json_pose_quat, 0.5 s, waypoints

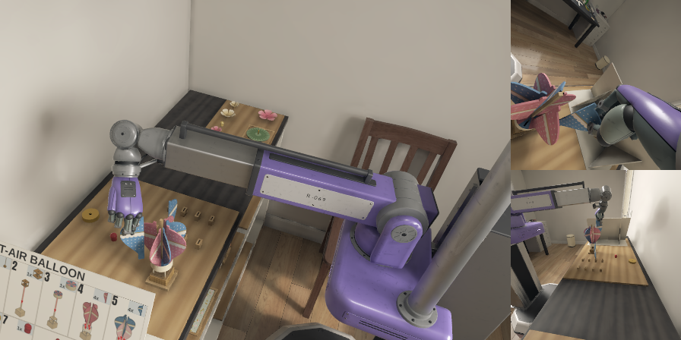R 648 228 253, 14 12 -98, -62 78 1, 0, tips 15 40 121, 24 54 121, 6 54 123, -8 29 64, -17 31 56. Base. Camera 228 800 1026, 17 -76 -63, -94 -32 13
{"arm": {"position": [0.648, 0.228, 0.253], "rotation": [0.086, -0.328, 0.940, 0.034], "gripper": 0.000, "thumb": [0.015, 0.040, 0.121], "index": [0.024, 0.054, 0.121], "middle": [0.006, 0.054, 0.123], "ring": [-0.008, 0.029, 0.064], "little": [-0.017, 0.031, 0.056]}, "base": [0.000, 0.000, 0.000]}

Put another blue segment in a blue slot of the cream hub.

{"arm": {"position": [0.622, 0.206, 0.236], "rotation": [0.071, -0.415, 0.906, 0.038], "gripper": 0.001, "thumb": [0.016, 0.050, 0.118], "index": [0.023, 0.049, 0.120], "middle": [0.006, 0.049, 0.120], "ring": [-0.008, 0.029, 0.063], "little": [-0.017, 0.031, 0.057]}}
